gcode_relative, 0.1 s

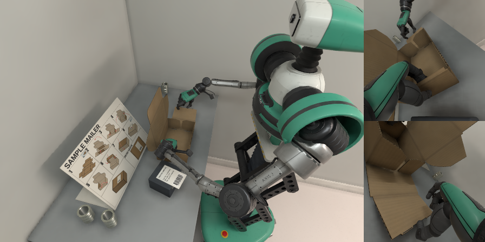R 390 -381 42, 34 1 -94, 77 57 29, 38, tips 14 10 113, 15 82 113, 6 44 74, -10 40 66, -21 39 60. L 428 -10 53, 2 -7 -100, 10 99 -6, 5, tips 16 -33 124, 23 -53 123, 6 -53 123, -10 -44 55, -22 -42 51. Base. Camera 370 601 878, 2 -72 -69, -100 -4 2

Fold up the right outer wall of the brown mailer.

T1 G91 G1 X0.0 Y1.5 Z2.5 A0.0 B0.0 C0.0 S34.3
T2 G91 G1 X0.0 Y0.0 Z0.0 A0.0 B0.0 C0.0 S0.0
